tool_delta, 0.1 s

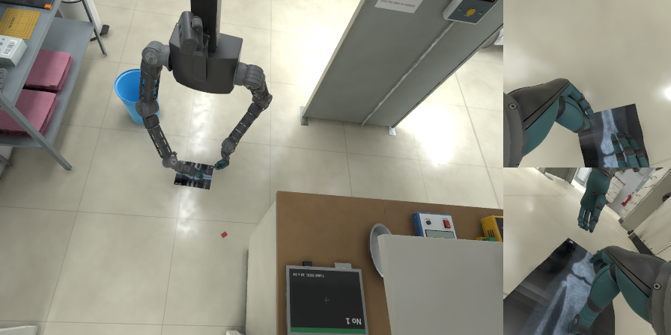R -123 1895 794, 12 99 -1, 99 -12 -12, 96, tips 15 -21 118, 21 114 119, 4 115 120, -12 115 117. L 33 1841 833, -72 62 -32, -64 -77 -5, 3, tips 15 -38 124, 21 -56 125, 4 -55 125, -13 -56 122. Base. Camera 1910, 13 90 42, 99 -15 0

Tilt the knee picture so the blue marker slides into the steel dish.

R501500500500500500500t501500500i500500500m500500500r500500500 L500498502500500500499t500500501i500500500m500500500r500500500 B500500500
